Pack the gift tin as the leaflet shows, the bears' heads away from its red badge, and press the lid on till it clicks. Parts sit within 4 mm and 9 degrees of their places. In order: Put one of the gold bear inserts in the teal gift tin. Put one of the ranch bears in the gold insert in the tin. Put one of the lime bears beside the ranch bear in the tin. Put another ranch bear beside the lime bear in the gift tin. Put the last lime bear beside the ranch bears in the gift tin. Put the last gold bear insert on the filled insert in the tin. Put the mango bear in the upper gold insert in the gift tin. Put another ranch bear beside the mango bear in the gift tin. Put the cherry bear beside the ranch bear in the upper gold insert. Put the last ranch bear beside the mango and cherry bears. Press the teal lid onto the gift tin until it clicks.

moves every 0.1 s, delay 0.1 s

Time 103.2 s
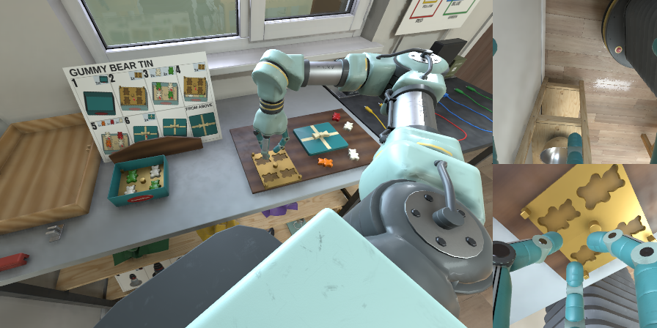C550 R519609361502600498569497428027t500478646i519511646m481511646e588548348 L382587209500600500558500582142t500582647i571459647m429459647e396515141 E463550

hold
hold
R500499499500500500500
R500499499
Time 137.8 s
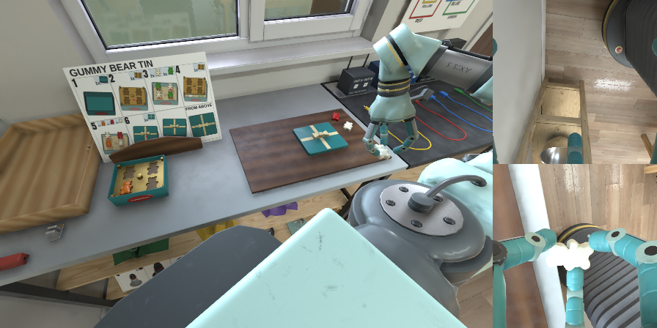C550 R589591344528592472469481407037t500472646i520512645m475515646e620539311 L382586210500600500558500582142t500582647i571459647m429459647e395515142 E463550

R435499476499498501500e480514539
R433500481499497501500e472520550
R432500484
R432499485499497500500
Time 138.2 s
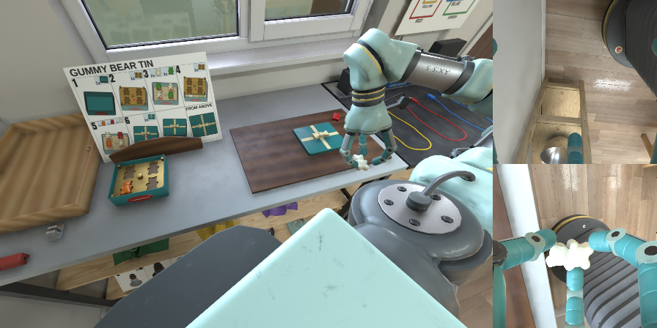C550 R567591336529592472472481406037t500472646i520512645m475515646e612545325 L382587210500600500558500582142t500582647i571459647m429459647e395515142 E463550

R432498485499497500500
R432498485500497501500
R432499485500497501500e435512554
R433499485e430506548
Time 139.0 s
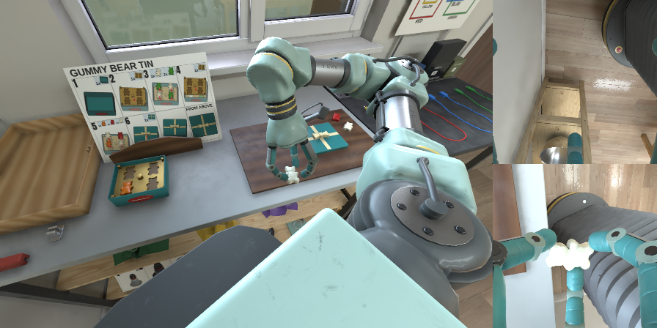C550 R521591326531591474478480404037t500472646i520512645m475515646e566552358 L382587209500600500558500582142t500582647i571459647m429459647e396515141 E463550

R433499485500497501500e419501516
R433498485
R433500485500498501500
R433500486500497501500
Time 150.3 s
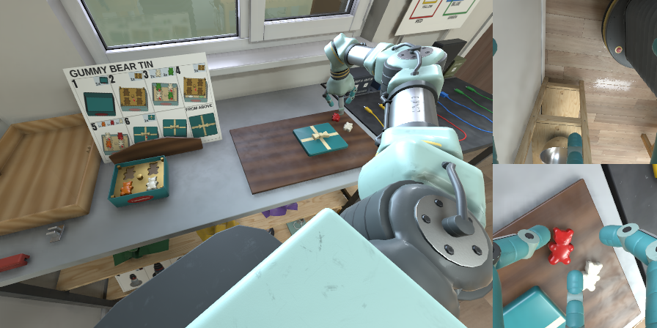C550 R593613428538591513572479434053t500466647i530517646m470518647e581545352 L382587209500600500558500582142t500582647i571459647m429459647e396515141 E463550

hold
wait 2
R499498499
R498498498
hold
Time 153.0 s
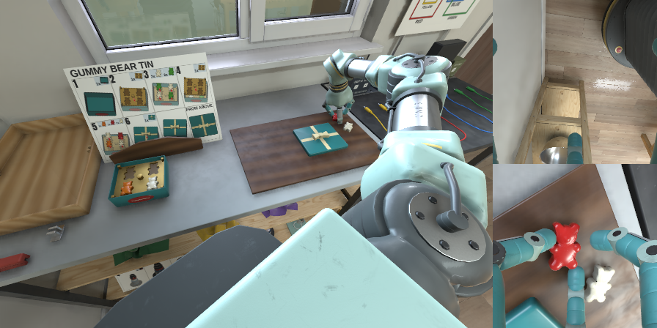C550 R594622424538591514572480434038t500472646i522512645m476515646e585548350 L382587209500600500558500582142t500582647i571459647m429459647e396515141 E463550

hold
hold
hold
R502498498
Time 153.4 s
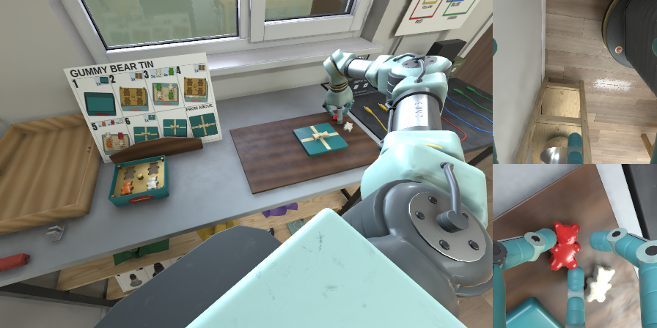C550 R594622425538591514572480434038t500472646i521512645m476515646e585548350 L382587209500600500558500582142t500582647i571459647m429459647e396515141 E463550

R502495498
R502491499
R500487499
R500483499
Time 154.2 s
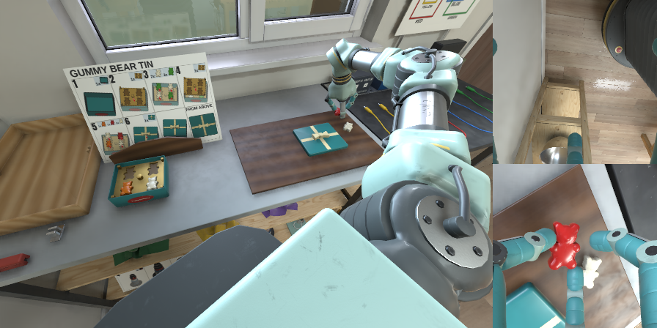C550 R594611424538591514573480435038t500471646i521512645m475514646e587545348 L382587209500600500558500582142t500582647i571459647m429459647e396515141 E463550

R476449488500495500500
R462454482500495500500
R451464477499494500500
R443476474499494500500
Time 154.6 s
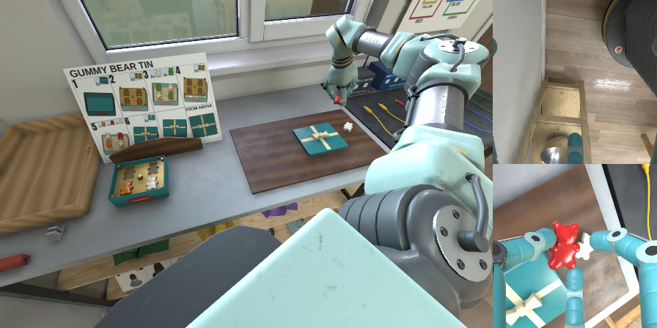C550 R583597419537591517577480439038t500471646i521512645m475514646e590539346 L382587209500600500558500582142t500582647i571459647m429459647e396515141 E463550

R439484472499494500500
R437490471500495501500
R437493471500495501500
R437495471499495501500
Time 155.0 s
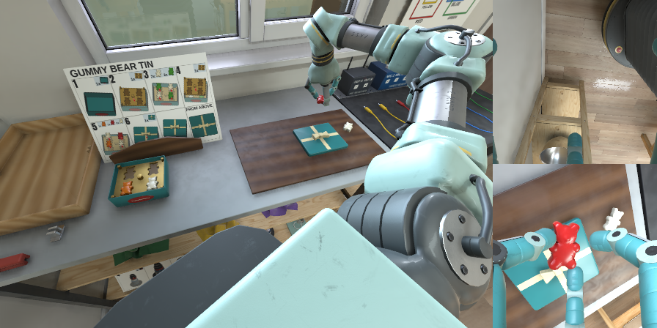C550 R562593410535592519581480445038t500471646i521512645m475514646e588536347 L382587209500600500558500582142t500582647i571459647m429459647e396515141 E463550

R437496471499494500500e476488512
R437497471499494500500e472486513
R437498471500494500500
R437498472500495501500
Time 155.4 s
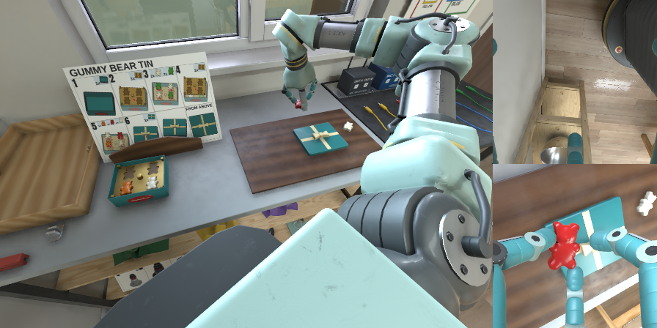C550 R540591401534591521585480451038t500471646i521512645m475514646e579532351 L382587209500600500558500582142t500582647i571459647m429459647e396515141 E463550

R437499472499495501500
R438499471499495501500
R438499471499494501500
R438499471500494501500
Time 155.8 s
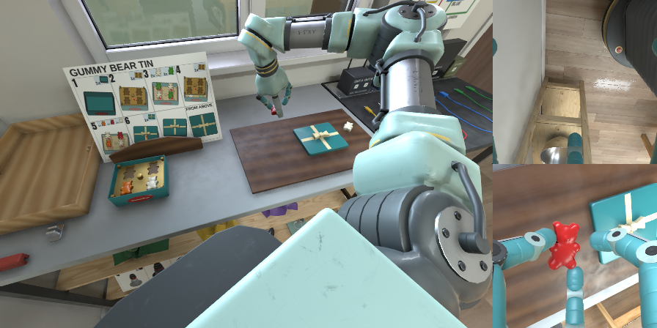C550 R518591391533592523588480456038t500471646i521512645m475514646e566529356 L382587209500600500558500582142t500582647i571459647m429459647e396515141 E463550

R438499472500494500500
R437499472500494500500
R437499472500494500500
R437499471500494501500
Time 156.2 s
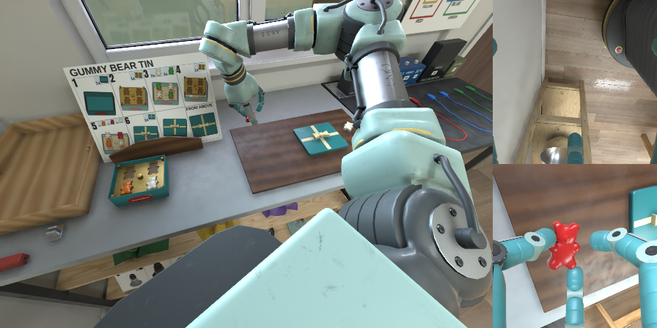C550 R497591382531592525590480463038t500471646i521512645m475514646e548527359 L382587209500600500558500582142t500582647i571459647m429459647e396515141 E463550

R438499471500494501500
R438500472500494501500
R438502472500495500500
R439506472500495500500
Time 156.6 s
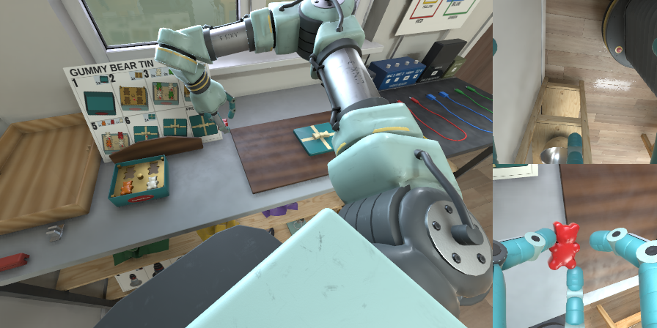C550 R475592373529592527593480469038t500471646i521512645m475514646e528526359 L382587209500600500558500582142t500582647i571459647m429459647e397515141 E463550

R439509472500494500500
R440512472500494501500
R440515473500494501500
R442519473500494500500
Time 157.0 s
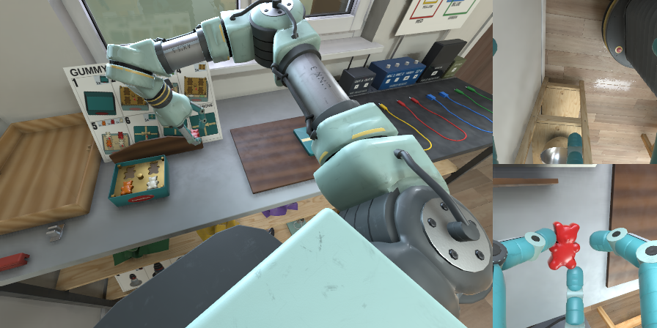C550 R454596364528592529595479475038t500471646i521512645m475514646e507529355 L382587209500600500558500582142t500582647i571459647m429459647e397515141 E463550

R442522474501494500500e442524477
R444525475501494500500e444526474
R447526476501494501500
R456522480500495501500
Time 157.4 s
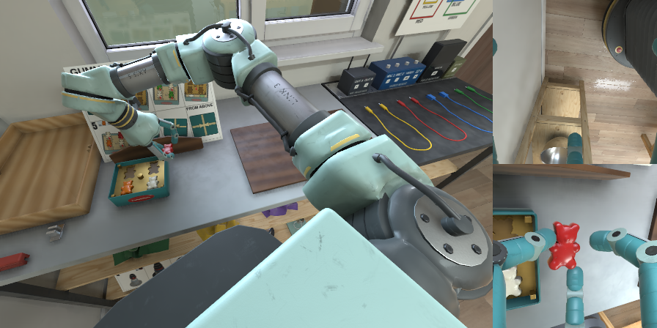C550 R434604355526591531596479481038t500471646i521512645m475514646e488536346 L382587209500600500558500582142t500582647i571459647m429459647e397515141 E463550

R466517484500496501500
R480510490
hold
hold
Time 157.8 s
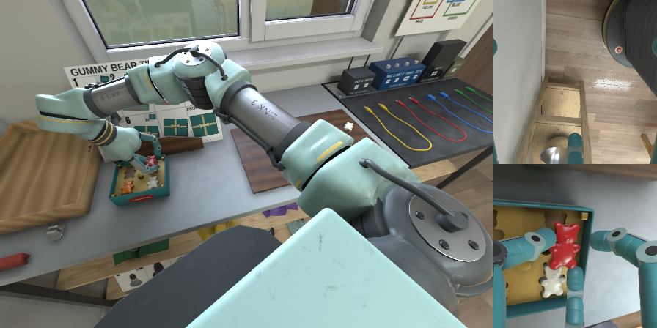C550 R426609351525591532597479484038t500471646i521512645m475514646e480540341 L383587209500600500558500582142t500582647i571459647m429459647e397515141 E463550

hold
hold
hold
hold
hold
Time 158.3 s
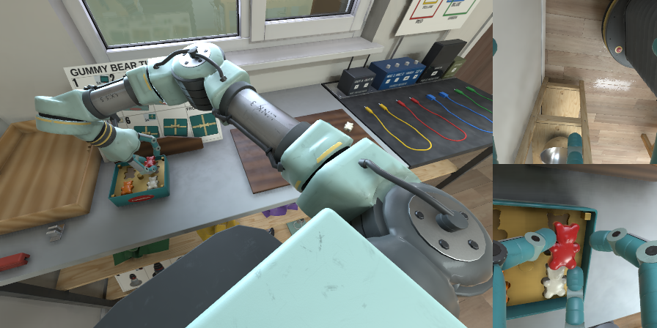C550 R425609351524591532597480485038t500471646i521512645m475514646e480541341 L382587209500600500558500582142t500582647i571459647m429459647e397515141 E463550

R503498501
hold
hold
hold
hold
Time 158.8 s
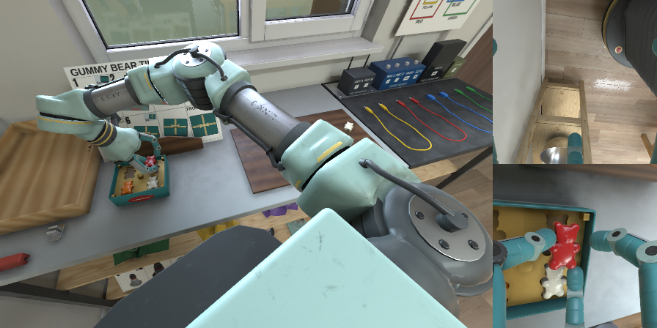C550 R425609351524591532597480485038t500471646i521512645m475514646e480540341 L382587209500600500558500582142t500582647i571459647m429459647e397515141 E463550

R502505501500499500500
R501510501
R502514501
R501513501
R502511500
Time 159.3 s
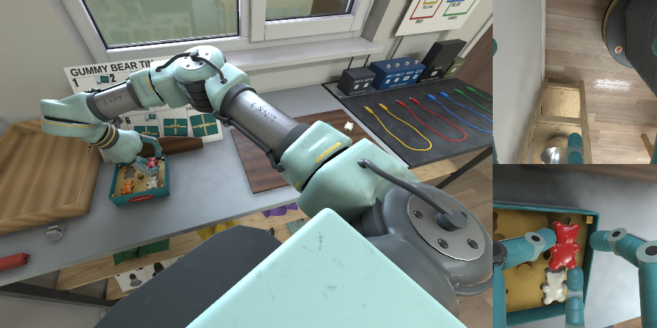C550 R425613352524591532597479485038t500471646i521512645m475514646e480543341 L382587209500600500558500582142t500582647i571459647m429459647e397515141 E463550

R501507500
R501505500
R502503500m502497500
R502501499t500501500m501499500
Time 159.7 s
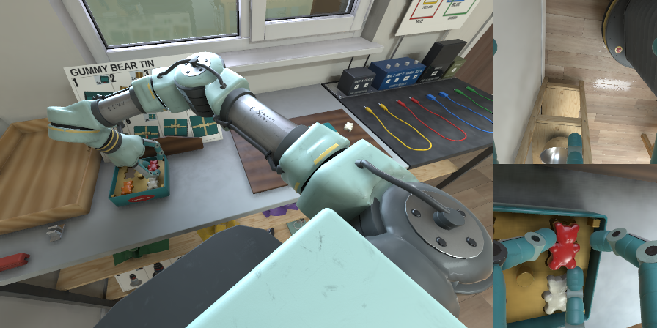C550 R425615352524591533597479485038t500472646i521512645m475514646e479545341 L382587209500600500558500582142t500582647i571459647m429459647e397515141 E463550

Rt500499500i501500500m499500500
Rt500497500i502501500m498501500
R502500500t500496500i503502500m497501500
hold
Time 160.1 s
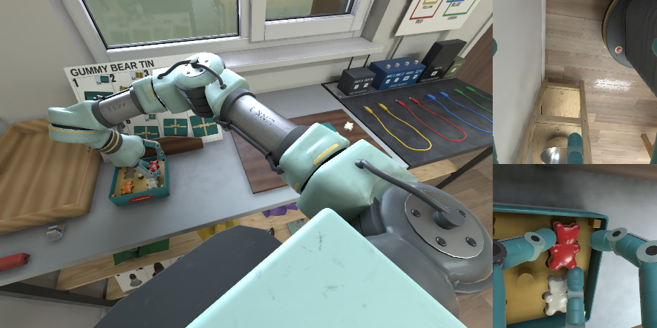C550 R425616352524591533597480485040t500471646i522513645m474516646e479545341 L382587209500600500558500582142t500582647i571459647m429459647e397515141 E463550

hold
Rt500497501
Rt500497501m497500500
hold
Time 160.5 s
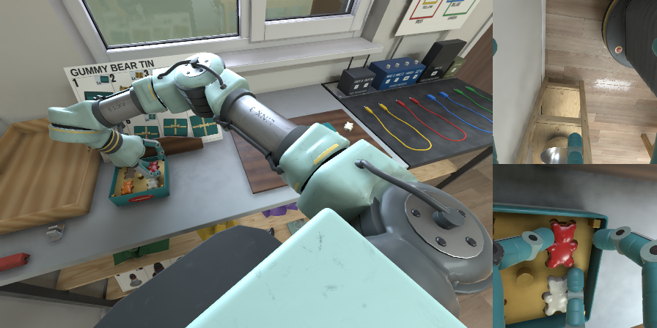C550 R425615352524591533597480486044t500469646i524514645m472516646e479545341 L382587209500600500558500582142t500582647i571459647m429459647e397515141 E463550

Rt500496501
hold
Rt500496501
Rt500496501m498501500
hold
R502498499t500496501
R502495499t500496502
R502489499m500500501
R501483500m502499500
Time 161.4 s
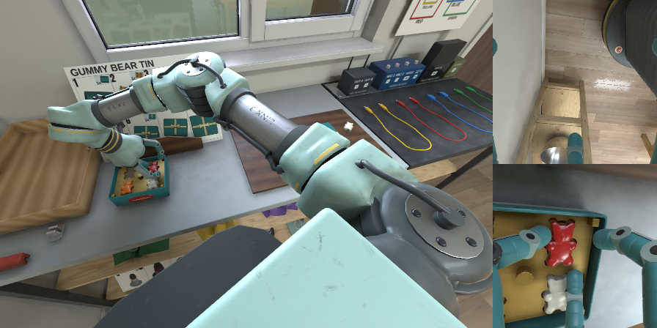C550 R425615352524591533597480486048t500465647i524514645m471517646e480544341 L382587209500600500558500582142t500582647i571459647m429459647e397515141 E463550

R505477501500499500500t500500499i504502500m500500501
R512472503500497500500i505503501m499501500
R526471507500494500500t500501499
R542474514499492500500i503502501
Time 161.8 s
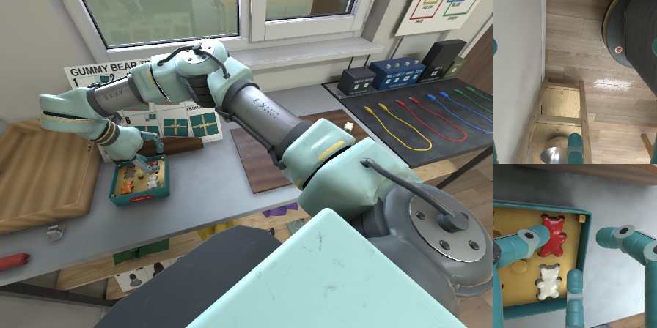C550 R428606353523591533597480489051t500465647i528516646m470517647e484537344 L383587209500600500558500582142t500582647i571459647m429459647e397515141 E463550

R555480518499491501500e555485532
R563487520498491501500
R565492521499491500500
R566494521499491500500
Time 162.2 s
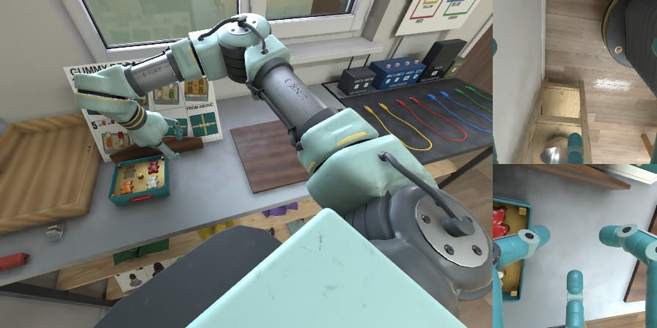C550 R447601359518592534598481499053t500465647i529517646m470517646e504532354 L382586209500600500558500582142t500582647i571459647m429459647e397515141 E463550

R565495520499491500500
R565497520499491500500
R565497521499490500500
R566498521499490500500
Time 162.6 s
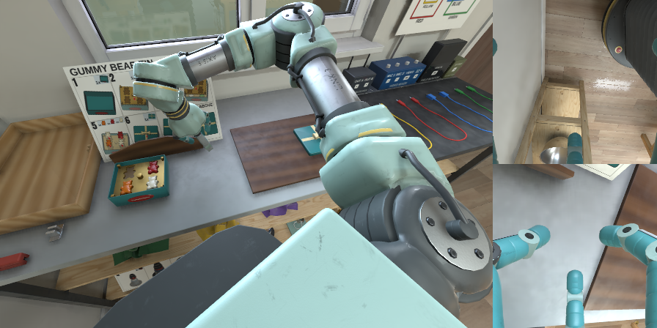C550 R469600367514592536598481511053t500465647i529517646m470517646e528530360 L382587209500600500558499582142t500582647i571459647m429459647e397515141 E463550

R566498521499491500500
R566498521499491500500
R566498521499491500500
R565499521500490500500
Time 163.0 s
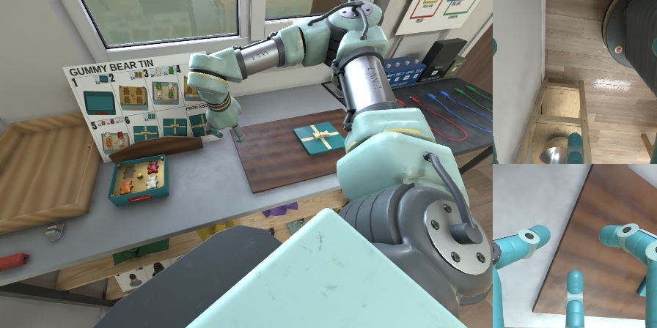C550 R491599374510593536596481522053t500465647i529517646m470517646e553531360 L382587209500600500558500582142t500582647i571459647m429459647e397515141 E463550

R565499521500490500500
R565499520500490500500
R565499520500491500500
R565499521500491500500
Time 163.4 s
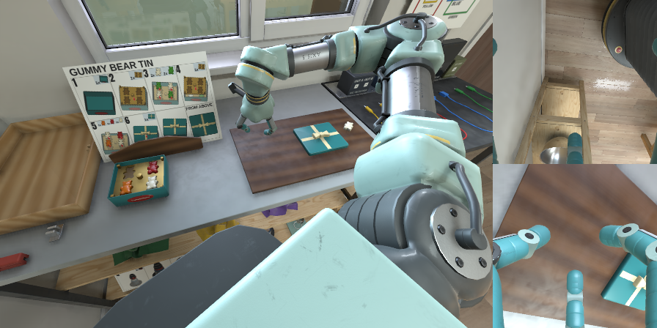C550 R512599381505593537593482533053t500465647i529517646m470517646e578535352 L382586209500600500558500582142t500582647i571459647m429459647e396515141 E463550

R565499521501491500500
R565499521501490500500
R565500520501490500500
R565502520501490499500
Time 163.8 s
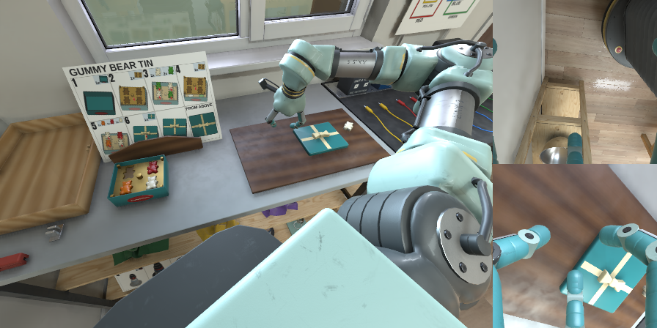C550 R534599389501593537588482543053t500465647i529517646m470517646e598543340 L382586209500600500558500582142t500582647i571459647m429459647e396515141 E463550

R565504520501491499500
R564506521501491499500
R564508520501491500500
R564510520501490500500
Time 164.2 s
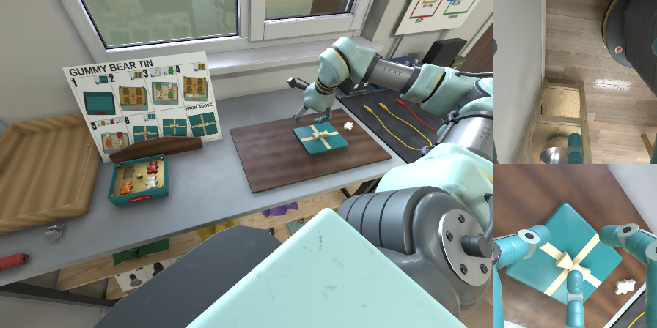C550 R555602396497592538583481553053t500465647i529517646m470517646e610552328 L382586209500600500558500582142t500582647i571459647m429459647e396515141 E463550

R564512520501490500500e517518474
R563513520502490499500e512516480
R562514520502491499500e509513484
R561515519502491500500e506509489
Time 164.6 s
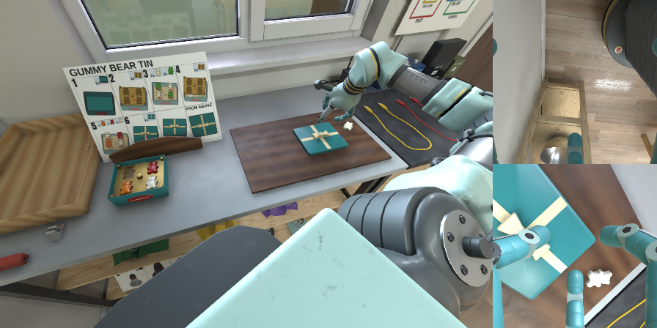C550 R574606403493592538577481561053t500465647i529517646m470517646e614557321 L382587209500600500558500582142t500582647i571459647m429459647e396515141 E463550

R555514517502492500500e504506492
R546511514502493500500e502505495
R532507509502495499500e500503500
hold
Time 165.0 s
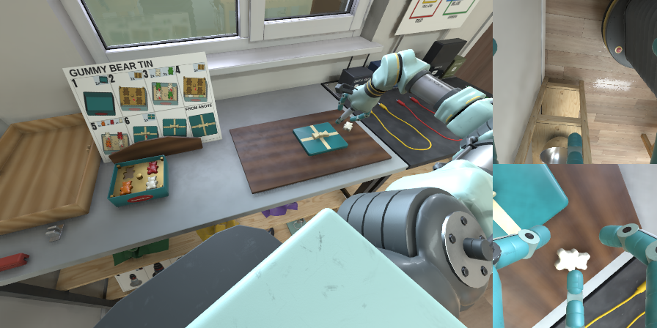C550 R593611409489591539571480568053t500465647i529517646m470517646e616560318 L382587209500600500558500582142t500582647i571459647m429459647e395515141 E463550

R506500501
hold
R501498499500500500500
hold
hold
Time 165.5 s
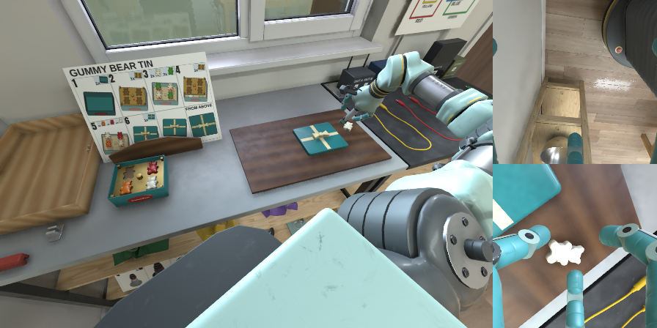C550 R595612410489591539570479568053t500465647i529517646m470517646e616560318 L382587209500600500558500582142t500582647i571459647m429459647e395515141 E463550

hold
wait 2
R499499498
R498499498
hold
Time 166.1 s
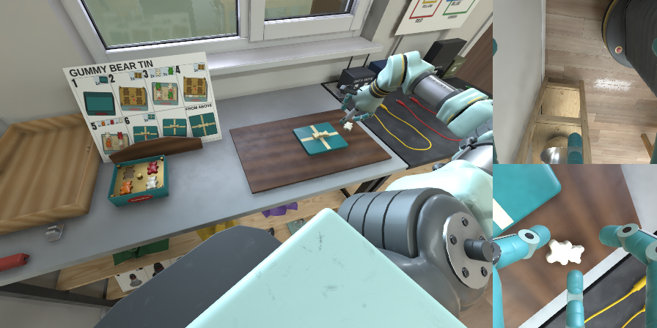C550 R594612410489591539570479568053t500465647i529517646m470517646e616560318 L382587209500600500558500582142t500582647i571459647m429459647e395515141 E463550

hold
hold
R504501500
R508505501
R511511502
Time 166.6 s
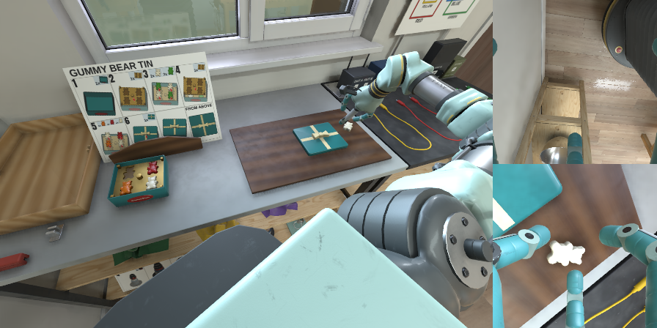C550 R595612410489591539570479568053t500465647i529517646m470517646e616560318 L382587209500600500558500582142t500582647i571459647m429459647e395515141 E463550

R511515502
R508516501
R504514500
R501510500
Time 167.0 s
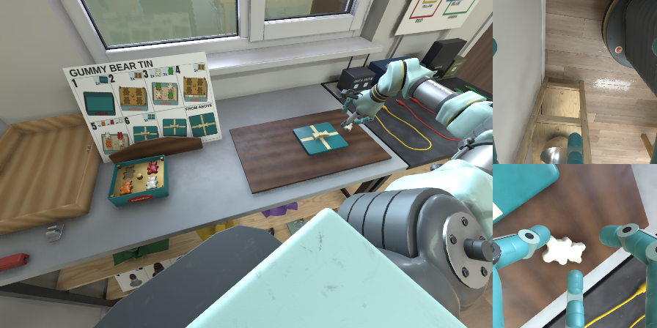C550 R598618411489591539570480568053t500465647i529517646m470517646e615560318 L382587209500600500558500582142t500582647i571459647m429459647e395515141 E463550

R500507499
R500504499
R500503499t500504500i497498500m503498500
R500502499t500508500i494496500m506496500
